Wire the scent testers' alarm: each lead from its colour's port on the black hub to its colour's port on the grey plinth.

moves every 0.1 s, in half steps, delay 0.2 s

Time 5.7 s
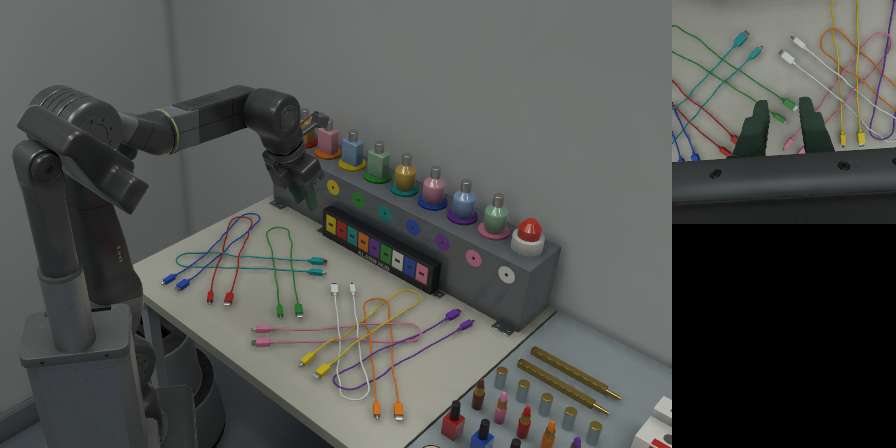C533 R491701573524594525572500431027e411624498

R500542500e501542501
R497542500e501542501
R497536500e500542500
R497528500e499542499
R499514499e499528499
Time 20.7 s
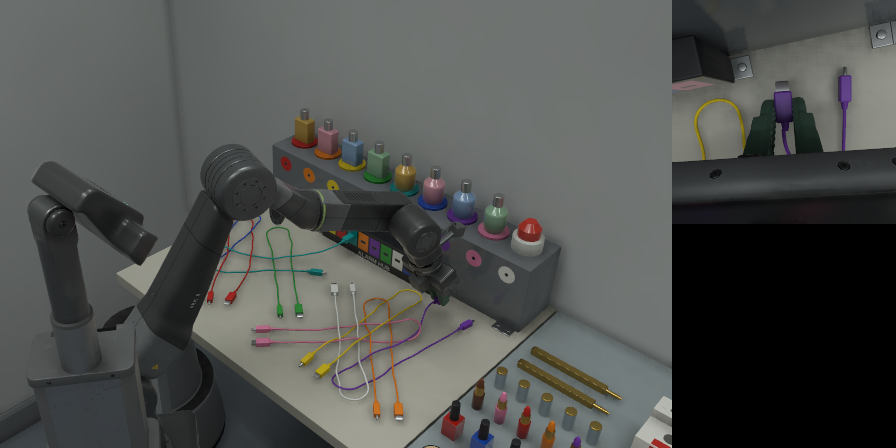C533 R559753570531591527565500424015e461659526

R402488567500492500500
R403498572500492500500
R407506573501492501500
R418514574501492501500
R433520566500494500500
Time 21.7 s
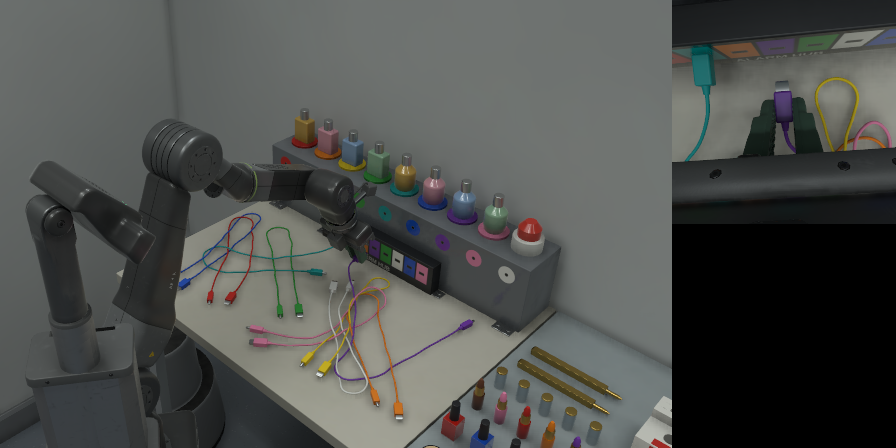C533 R519753602529591530573500431015e441653534

hold
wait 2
R499498496
hold
hold
R499498499
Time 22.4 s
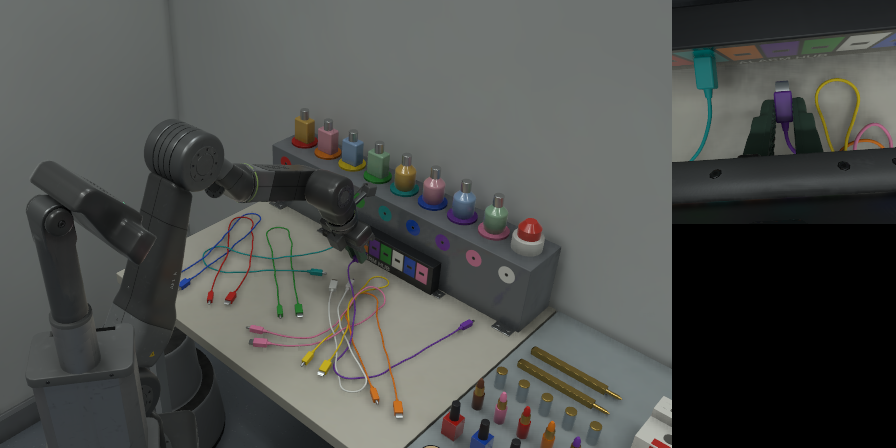C533 R519754603528591530573500431015e441653534

hold
R500498500
R507498507
R514498515
R518498519
R515498516501500499500
R512498513
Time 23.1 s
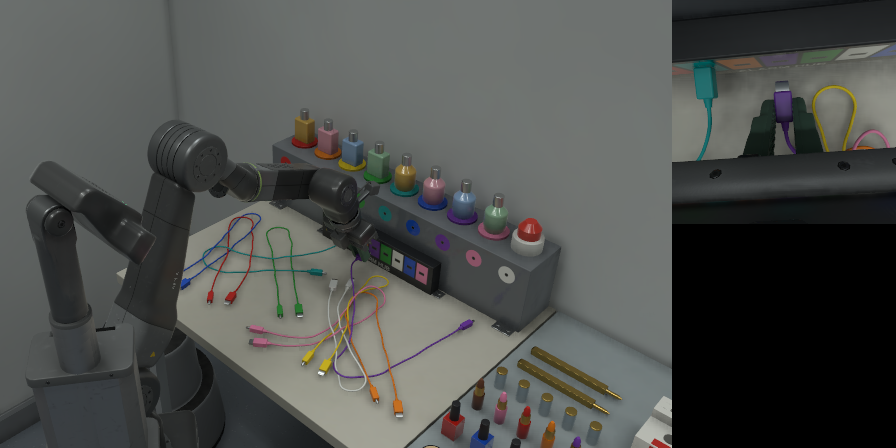C533 R522754605528591530573500431015e442654536

R510498510
R510498510
R508498512
R512498516
R516498518
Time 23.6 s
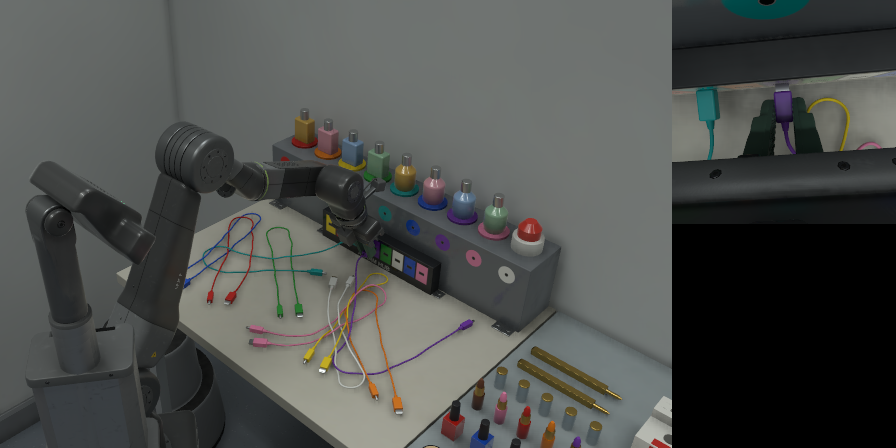C533 R525753608529591530573500431015e445656538

R515500516
hold
R505498506
R500498500
hold
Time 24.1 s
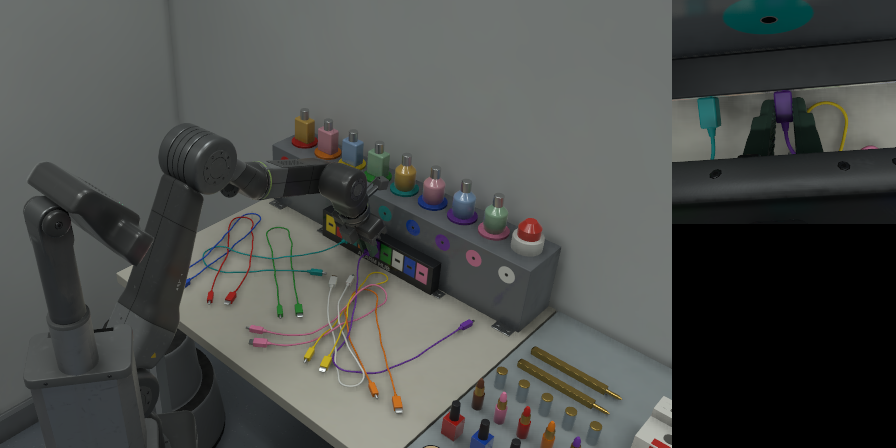C533 R526753609528591529573500432015e446657540

R500498500
hold
hold
R499498499500500500500
hold
hold
hold
R499498499500500500512
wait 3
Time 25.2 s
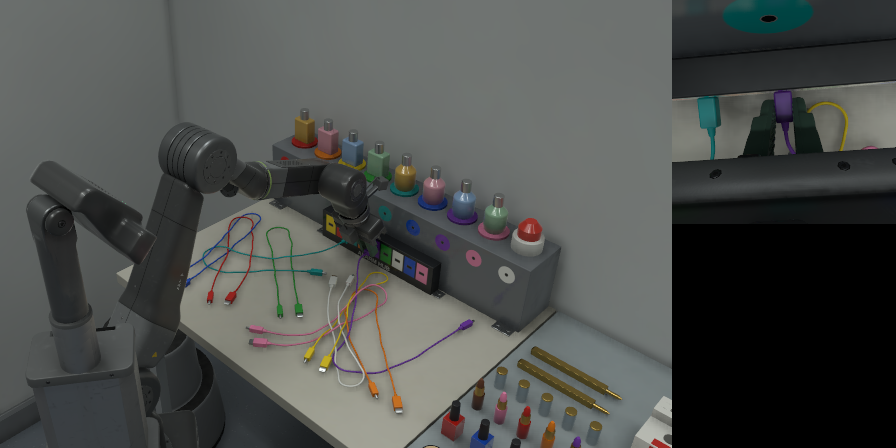C533 R526753609528591530573500432015e446657539

R496492496501500499500
R490478493
R484454482
R473426468500498500500
R465408451499492501500
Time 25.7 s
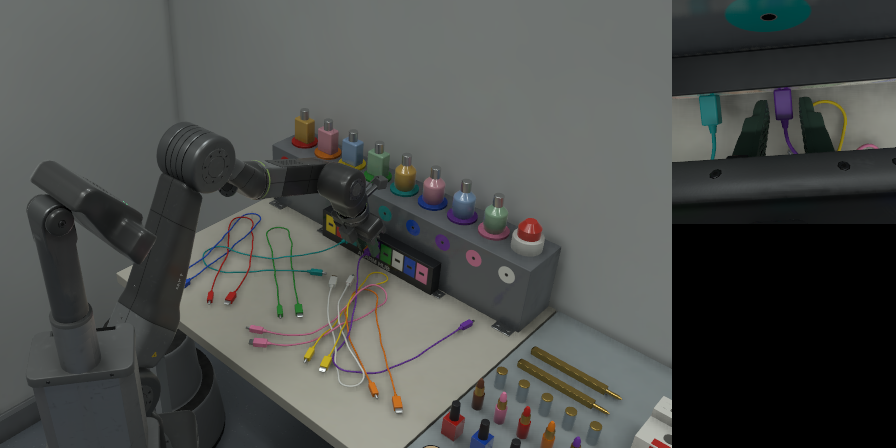C533 R525752608528591530573500432027e444656538

R460406439496480504500
R457416431493468507500
R457432422488458508500
R460450419486450508500
R466470425483446508500
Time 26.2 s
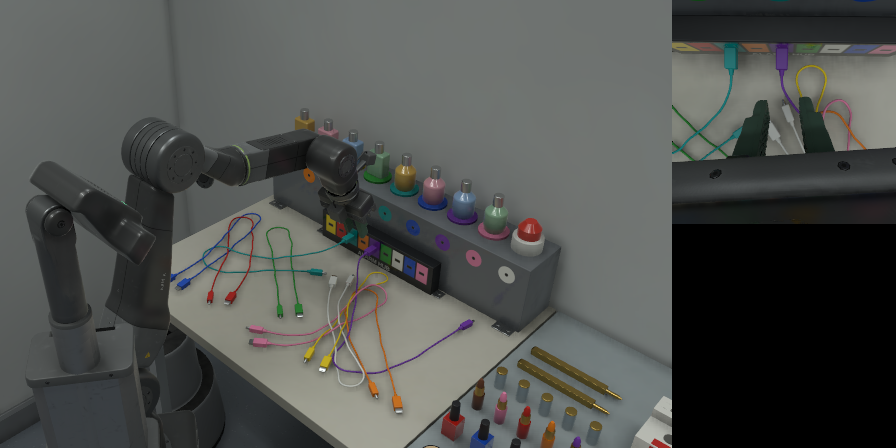C533 R516730595522592531582500442027e434647523

R471490431481444506500
R477510440481444504500
R482520451483448502500
R487522471487462501500
R492518486490478501500
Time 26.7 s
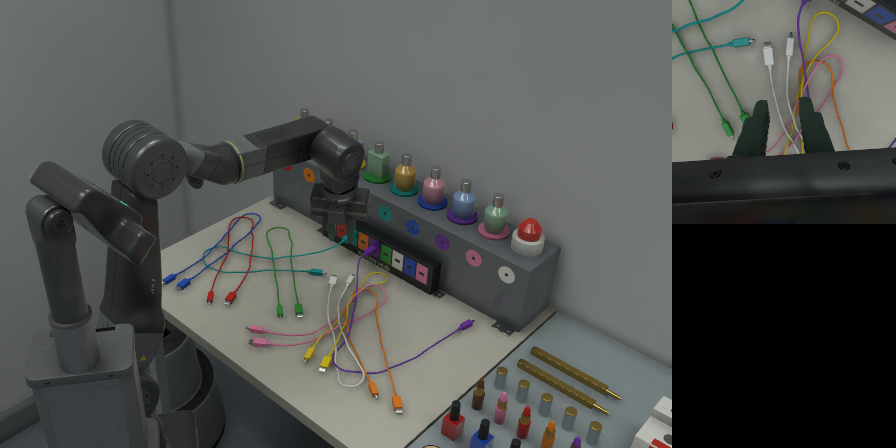C533 R508724577504597523599500487027e430644514

R496510496496490501500
hold
hold
hold
R497508506508508500500
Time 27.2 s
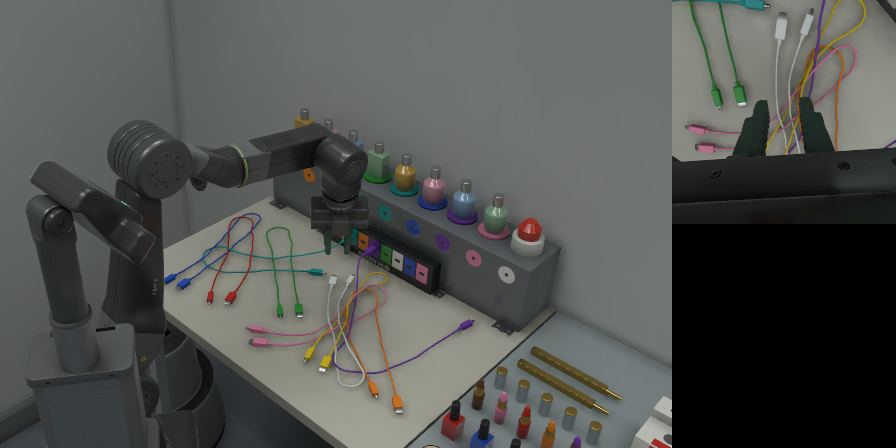C533 R506728573498599517600501507027e431645515

R495524515518518499500
R490552534530526497500
R487578551535530497500
R488596558528524498500
R492600556516514499500
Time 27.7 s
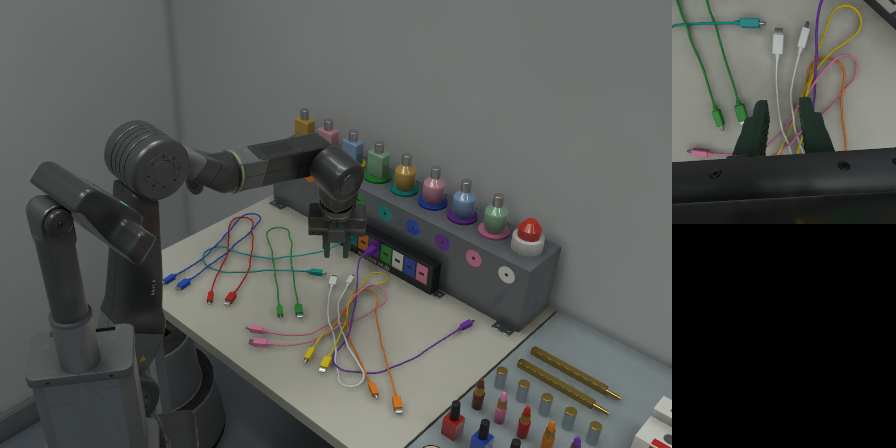C533 R506734576502596529600500495027e430644514

R497586547
R499566534
R499546523
R498534516
R500524511
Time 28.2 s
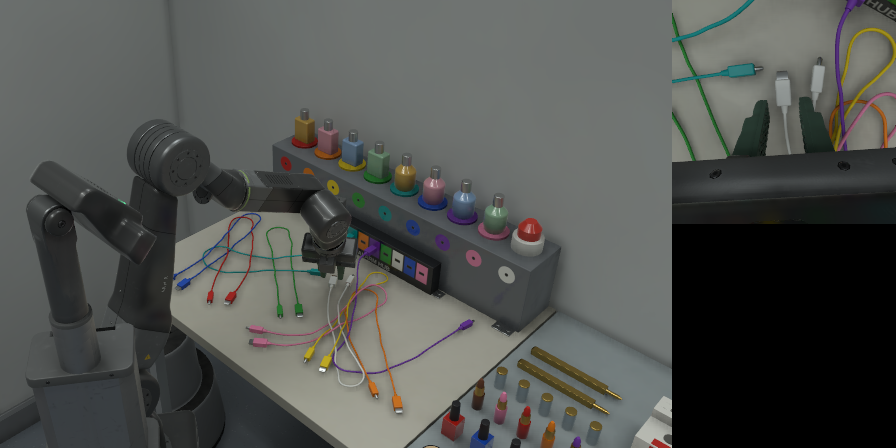C533 R505757589506591541599500483027e438648524

R500516506501500499473
R500506503
hold
hold
hold
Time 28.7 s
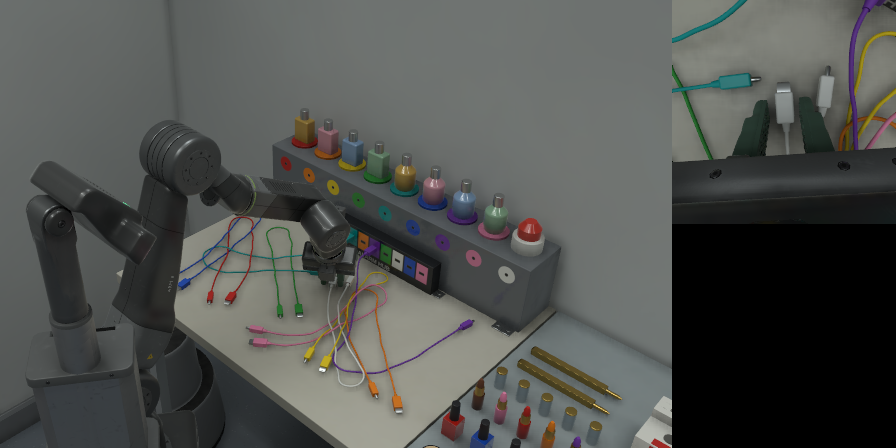C533 R505763592507591542599500484027e441650528

hold
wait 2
R500478494
R505456487500504500500
R525428480500520500500
R547416478500538500500
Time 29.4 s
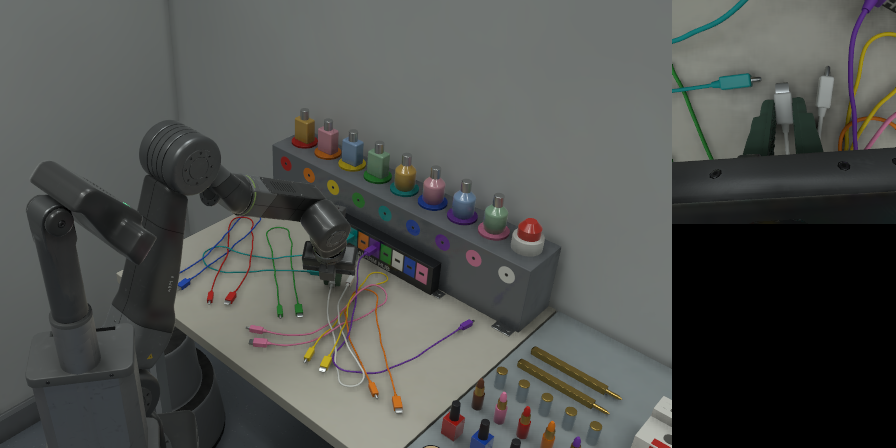C533 R505762592507591542599500484015e440650527

R569436482501552499500
R581472490501560499500
R586508504501558499500
R580530513501548499500
R556534516500528497500
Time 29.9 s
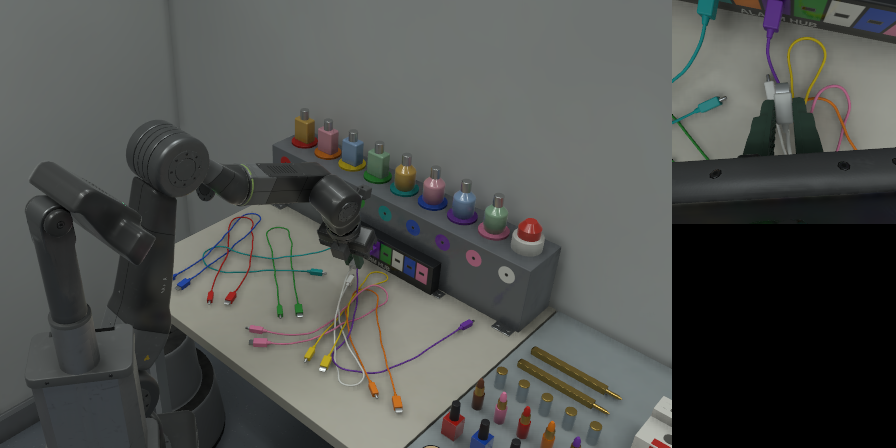C533 R519746588521590537587500450015e438648523

R529528514500510497500
R510514507
hold
hold
hold
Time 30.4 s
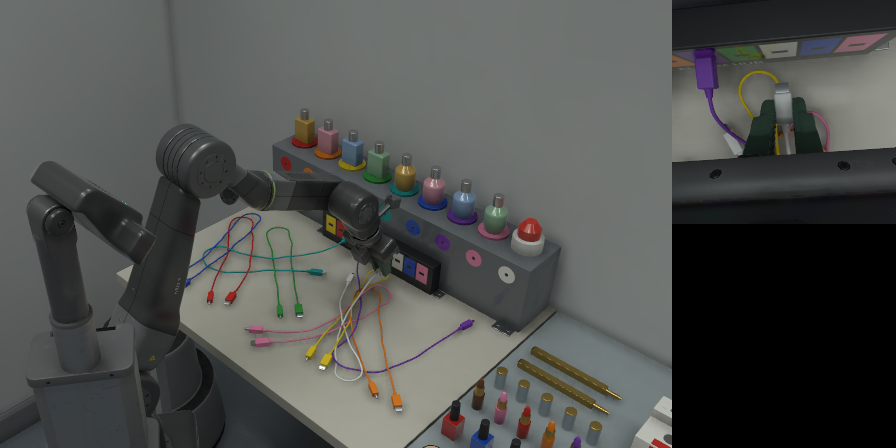C533 R532753591530590531573500432015e446653530

R505498509
R514498517
R516500520
R515498516
R512498513
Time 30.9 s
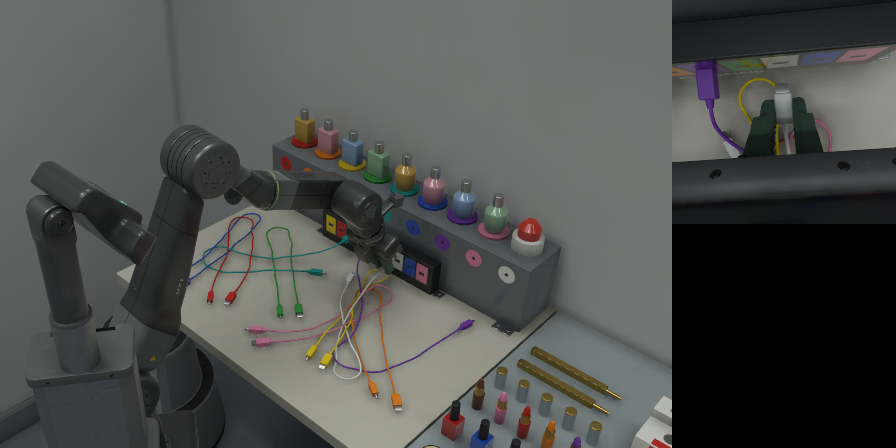C533 R534753593530590531573500432015e448654532

R510498510
R510498510
R510498510
R512498516
R515498519
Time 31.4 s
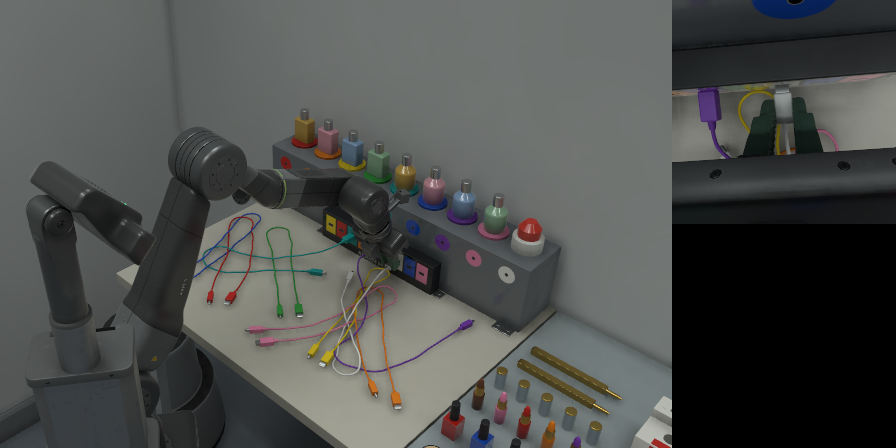C533 R537753596530590531573500432015e450657534

R514500517
hold
R505500506503500497500
R500500500
R499500499
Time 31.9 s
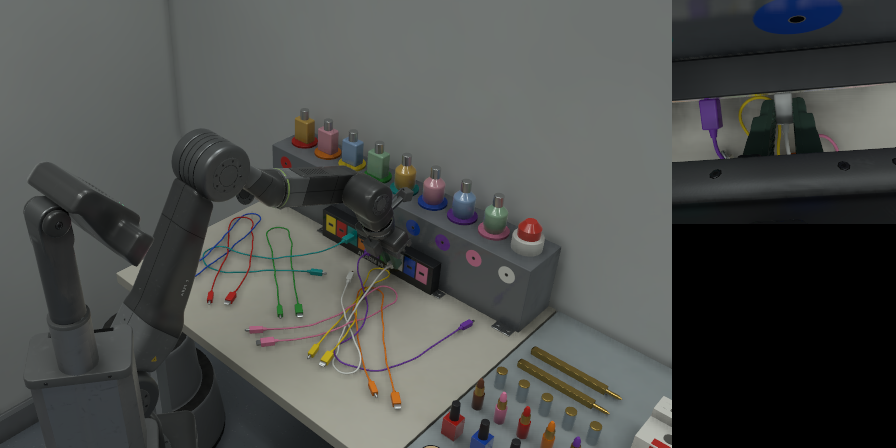C533 R538753598529591530573500431015e452658536

hold
hold
R499498499
hold
hold
hold
R499498499500500500512
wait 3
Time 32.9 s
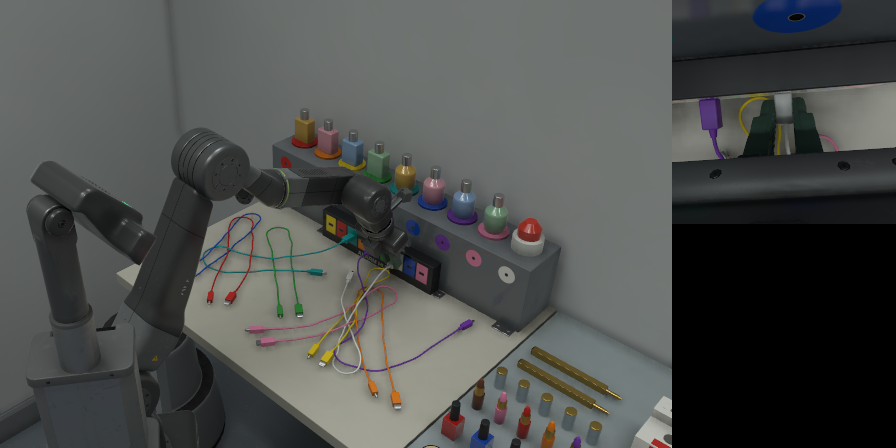C533 R538753598529590531573500431015e451657535

R496492498
R492480494
R484458485
R471432472
R459412465499496501500
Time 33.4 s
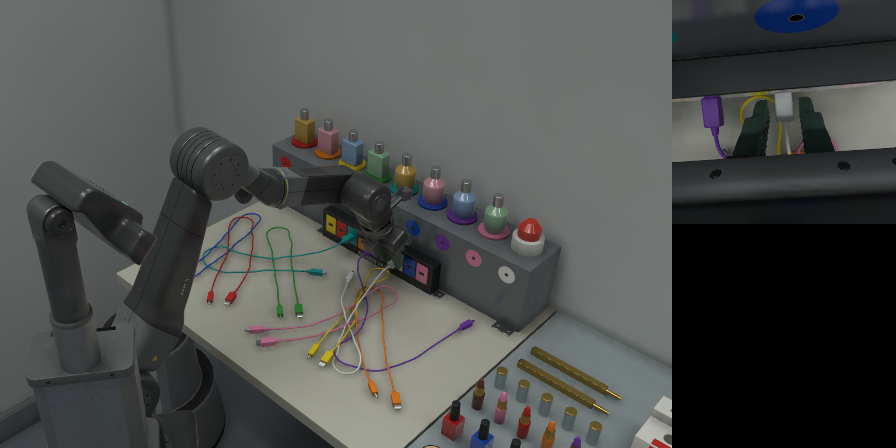C533 R538751597529590531573500431027e450657534

R450408462496492504500
R443416460493486507500
R432426457487476509500
R424446456481468512500
R421476462478462515500
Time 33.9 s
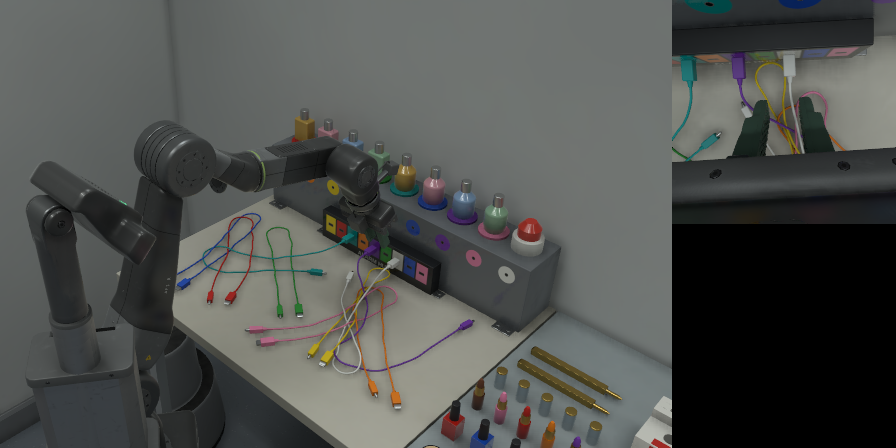C533 R527731588525592530577500436027e438648523

R432504471475462515500
R457520483480470511500
R478524494487482507500
R492514497494492503500
R496504498
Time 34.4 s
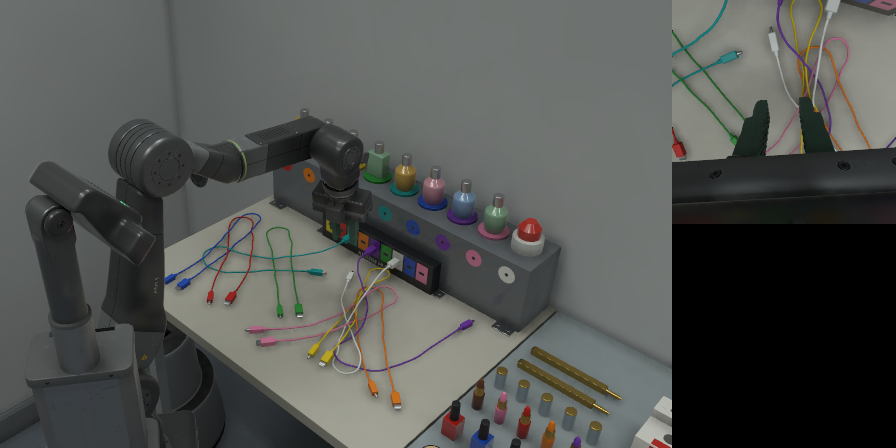C533 R510726580508598518592500461027e432645518

hold
hold
hold
R501512507510498496493
R504530516520494492500
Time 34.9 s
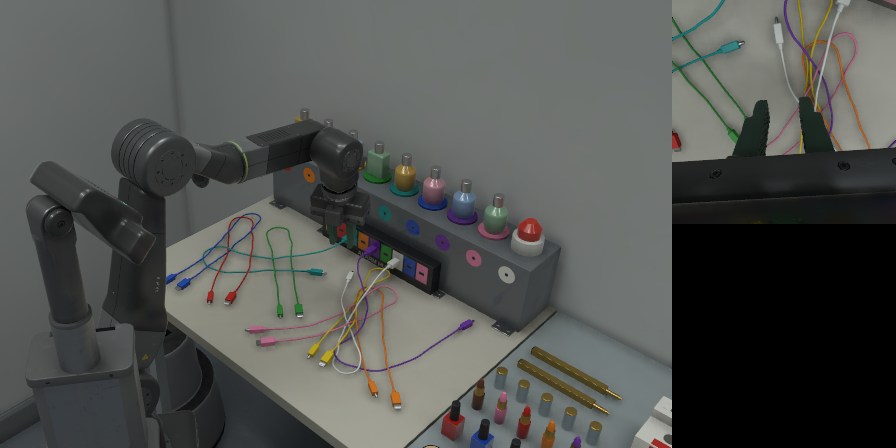C533 R509728580506599516594500465027e432646519

R509558530529492490500
R513582543531492490500
R515596549523494492500
R514594547
R509580538504498499500
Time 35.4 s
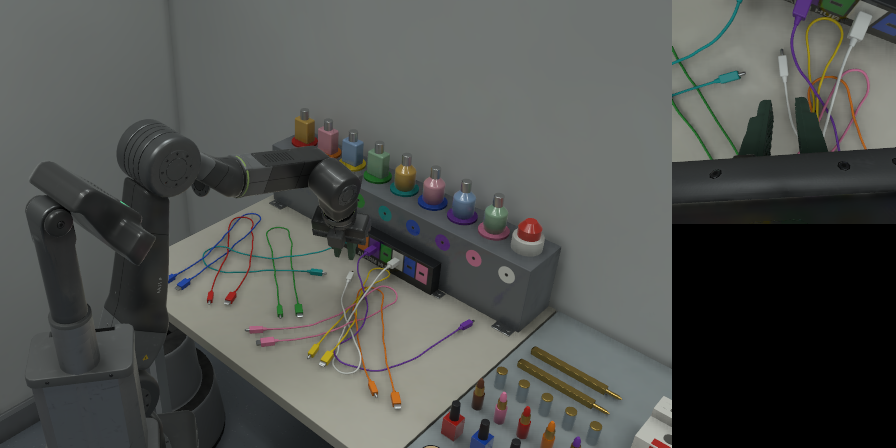C533 R512742587511593536595500470020e434646519

R505560528
R504542519
R502532514
R501524510
R500516506
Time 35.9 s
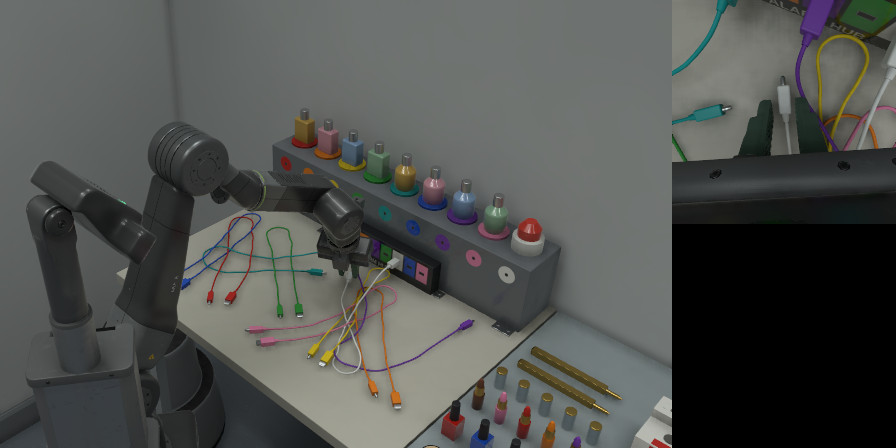C533 R514760596511591539596500471020e443652530

hold
R499502499
R499500499500502500480
hold
hold
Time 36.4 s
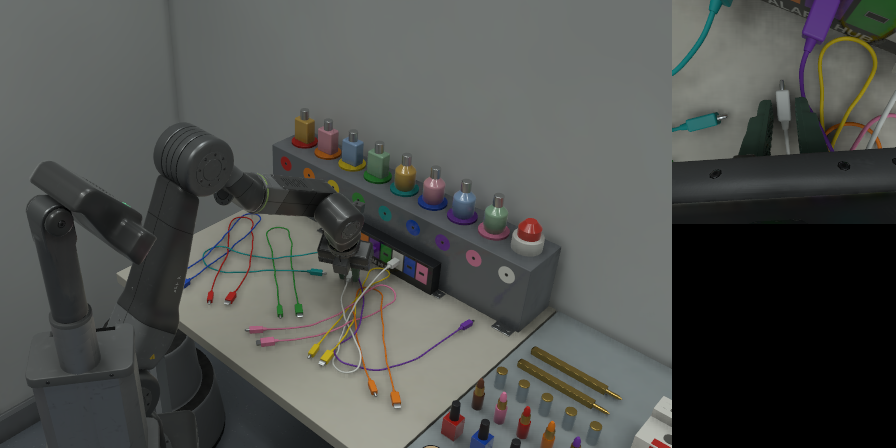C533 R514763597512591539596500471020e445654532

hold
hold
hold
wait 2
R499482493
R505462485
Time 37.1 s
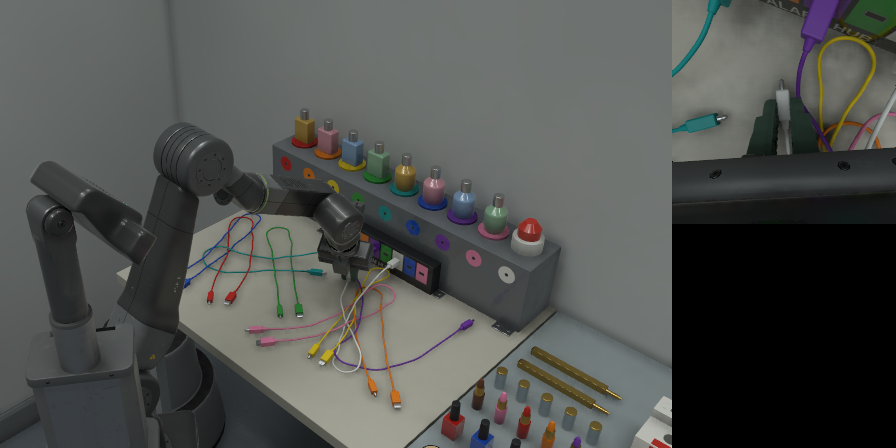C533 R514763597512591539596500470011e445654532

R524438470500502500500
R545424455500508500500
R564426443500514500500
R577438439501516499500
R584452438501518499500
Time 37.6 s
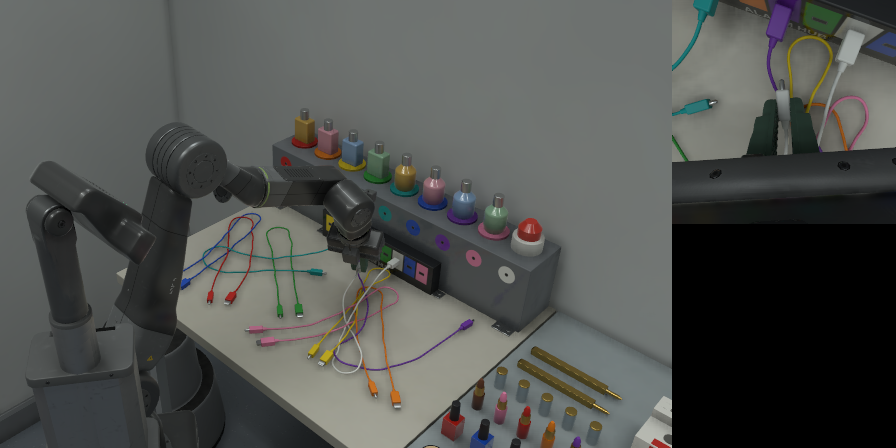C533 R521749589513591538594500467011e443651526

R587458438500520500500
R590464438499520499500
R593468438500520497500
R594474439501520499500
R594476439501520499500
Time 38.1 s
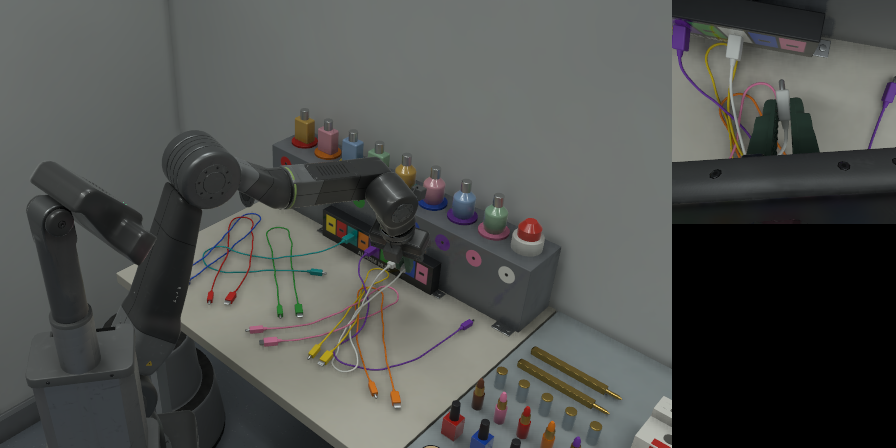C533 R545738573520591536587500451011e450652521

R597480440500520497500
R597484442500520497500
R594490451501520499500
R585494459501516499500
R560498474499510499500
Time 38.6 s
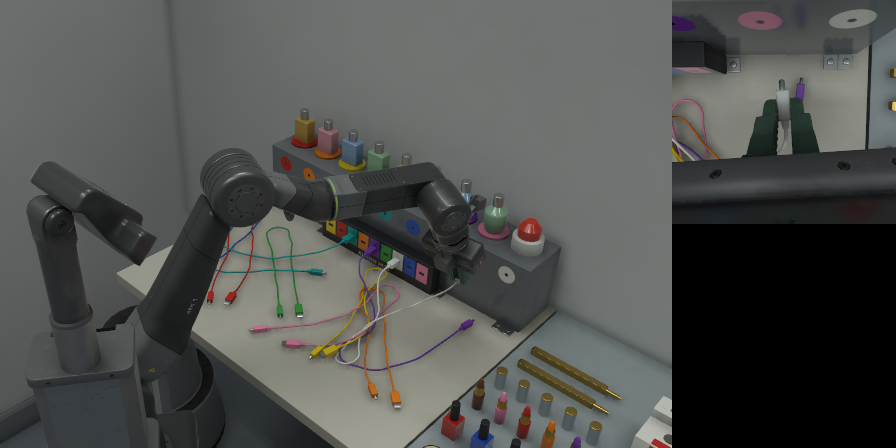C533 R570733557527591532577500436011e464658519

R536502488
R516502499
hold
R497498500501500499500
R497498500
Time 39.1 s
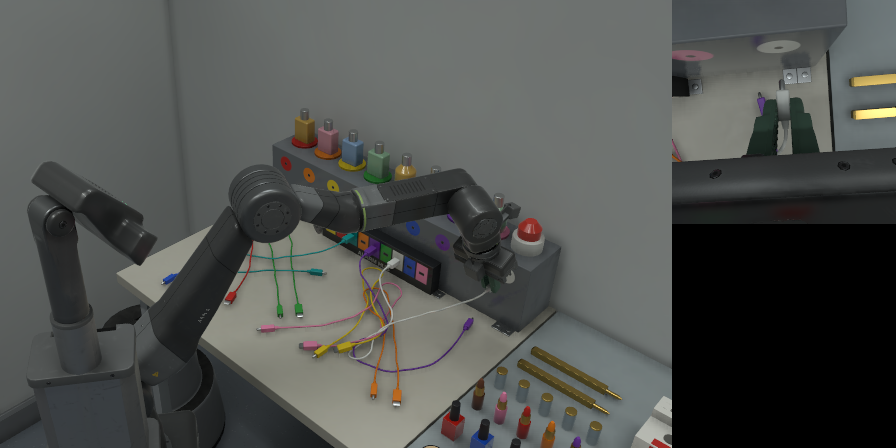C533 R583733553529591530573500431011e475666519

hold
hold
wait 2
R497498503
hold
hold
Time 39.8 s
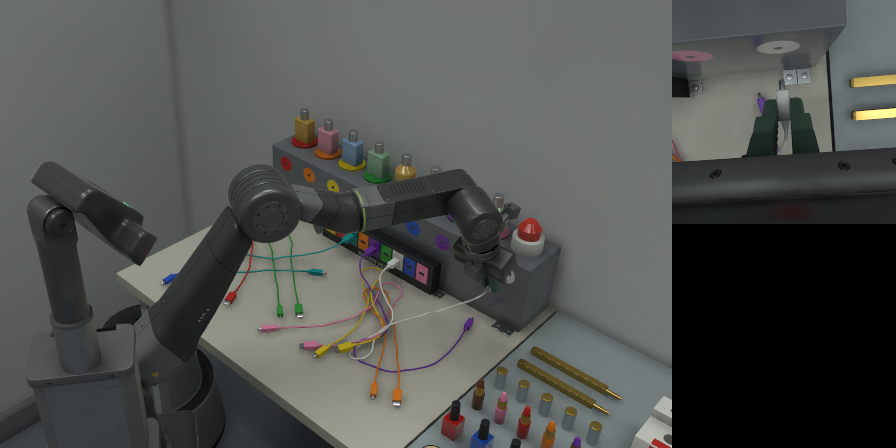C533 R583733553529590531573500431011e474666519

hold
R505498509
R512498516
R518498519
R516498518
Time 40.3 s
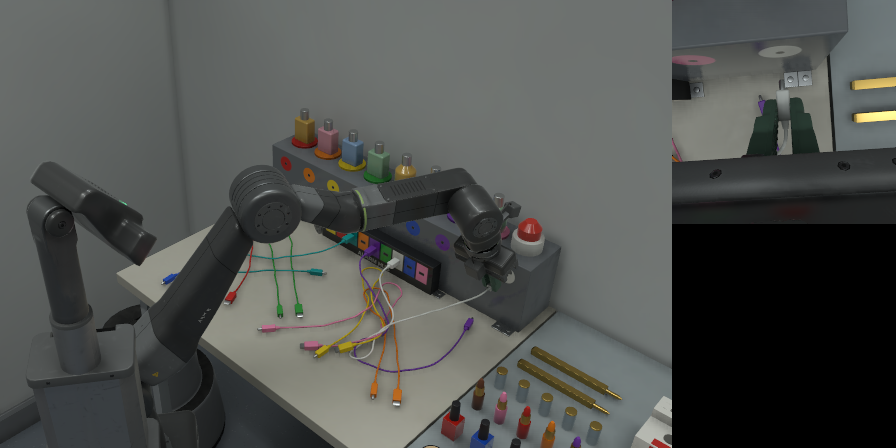C533 R584733554529590531573500431011e475666519

R511498515
R508498512500500500500
R510498510
R511500512
R511498515
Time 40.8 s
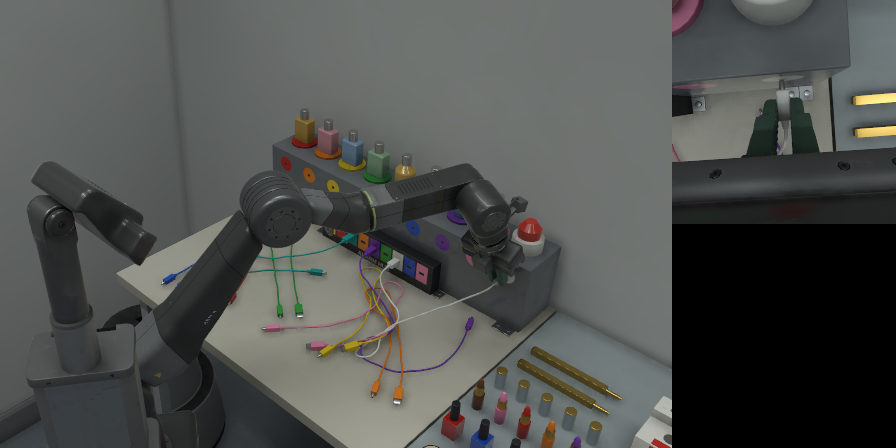C533 R587733558529591531573500431011e479670522

R515498519
R514498517
hold
R504500507
R499500501
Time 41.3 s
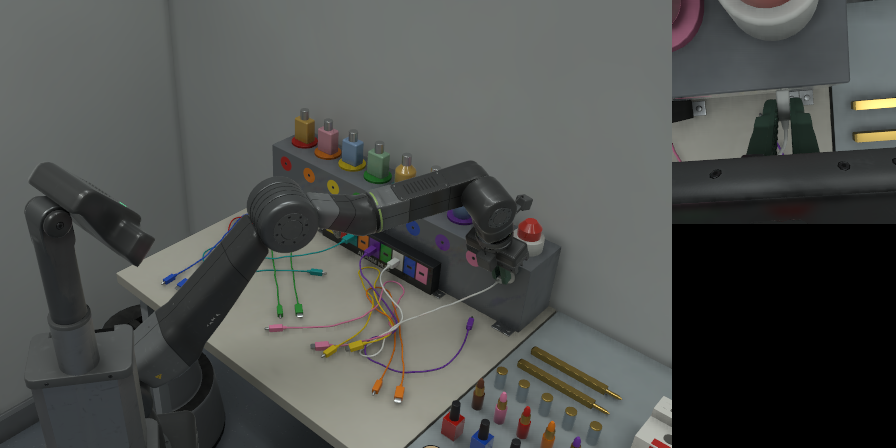C533 R589733559527591530573500431011e482674524

hold
hold
hold
R497498500500500500500
hold
hold
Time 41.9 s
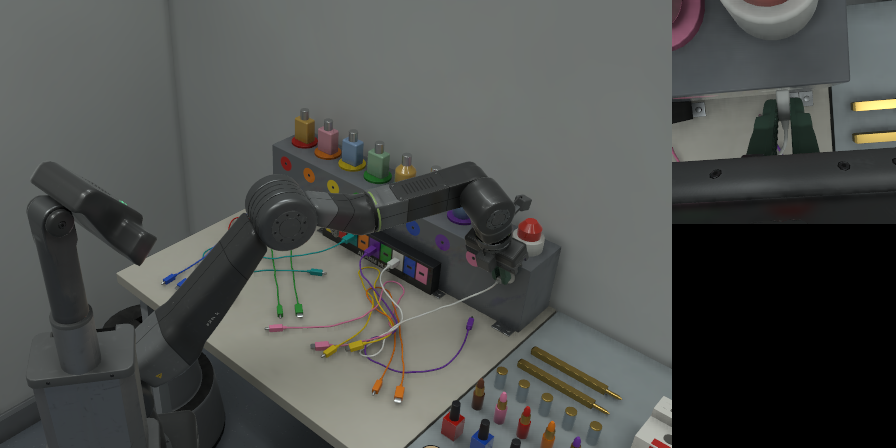C533 R589733559529591530573500431011e481673523

hold
R497498500500500500516
hold
hold
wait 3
R494494500
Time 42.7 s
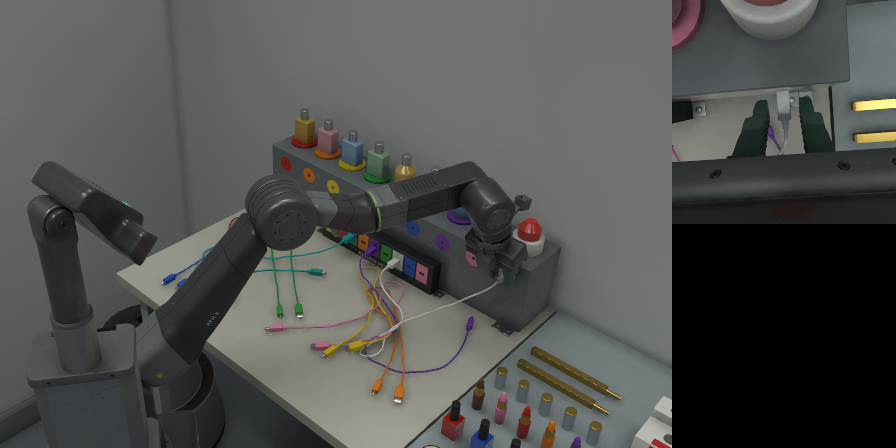C533 R589733559528591530573500431027e481673523

R483480499501500499500
R459464506500502500500
R423456517499510501500
R394458530497518503500
R381466537496522504500
R381476543494524505500
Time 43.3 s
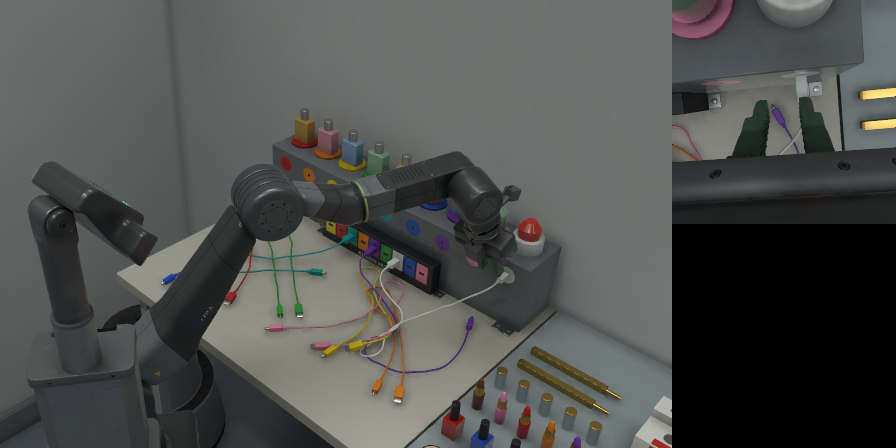C533 R581727561529591529570500429027e473665522

R382482547496526507500
R382486547496526507500
R382490547496526507500
R382492550496528507500
R382494553497528508500
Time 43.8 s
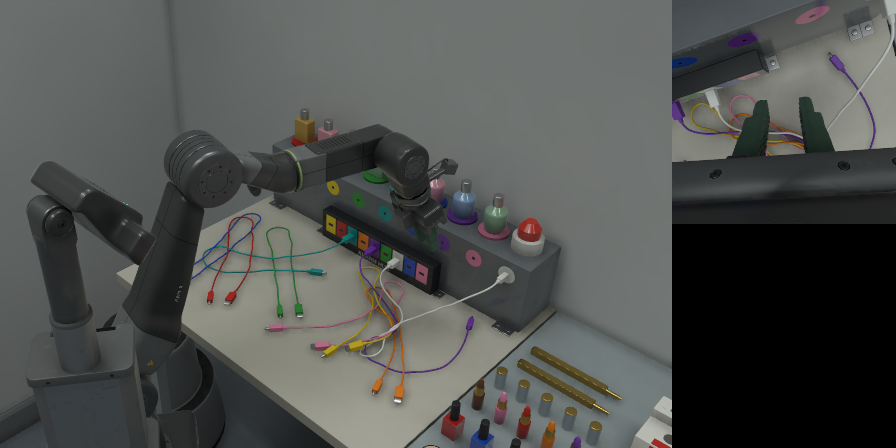C533 R549721572531593519553500415027e448652523

R382496553498528510500
R382498553498530510500
R382500550497530508500
R382504553498532510500
R382508553500534511500
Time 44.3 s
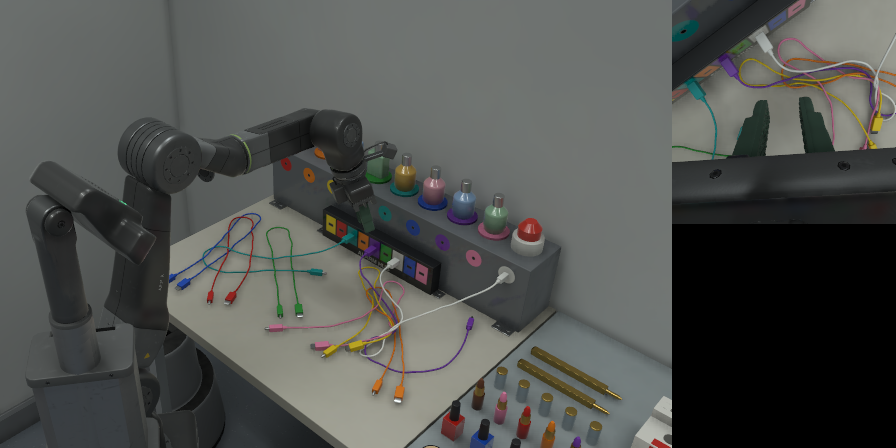C533 R518720586527596508529500404027e432647523

R384510554500536511500
R394514547500534511500
R425516534501530510500
R460514518501522507500
R484508507
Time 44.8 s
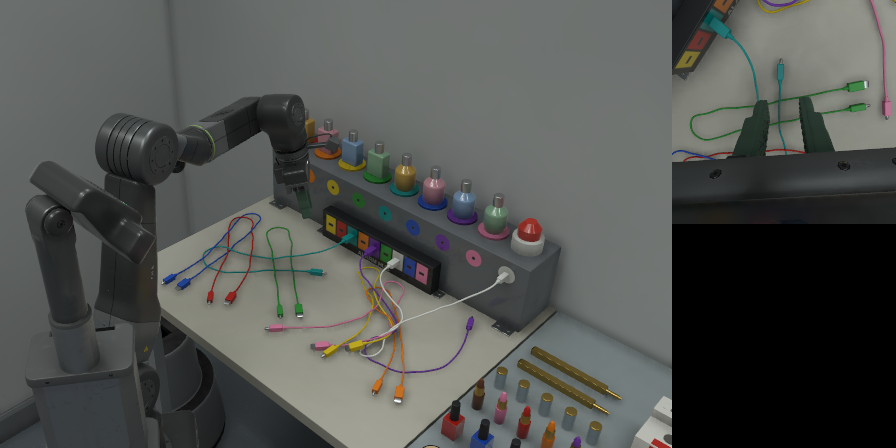C533 R488722600520598499499500400027e424646527

R494502500500502503500
hold
hold
hold
hold
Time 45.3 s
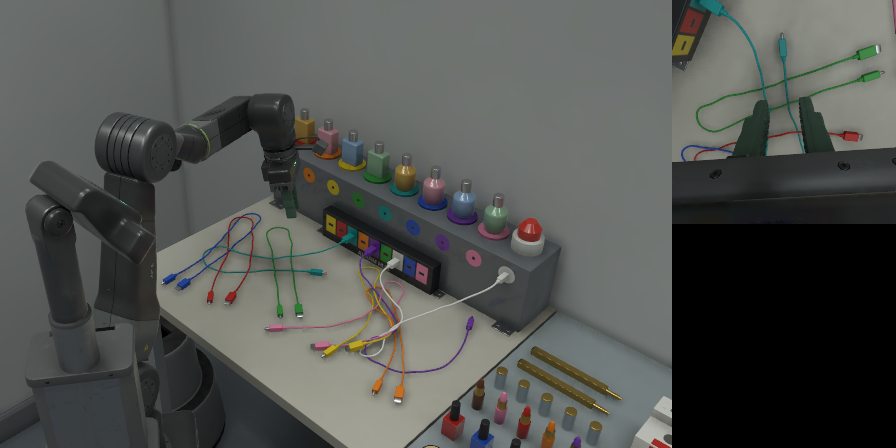C533 R483724602517599497489499401027e423647529

R500498497
hold
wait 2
R500514497499500487500
R507534496498500474500
R516568496497500467500
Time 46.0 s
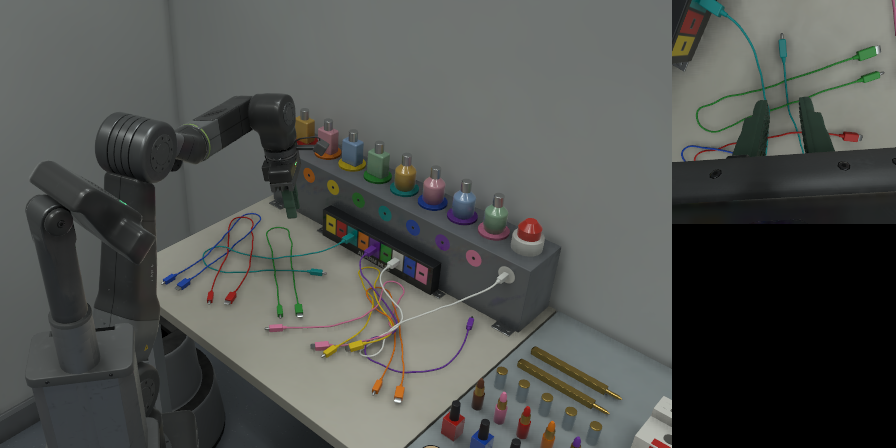C533 R483724602517599498489500401027e423647529

R524594497497500467500
R531610495498500477500
R536606494499500487500
R533588494
R526566495
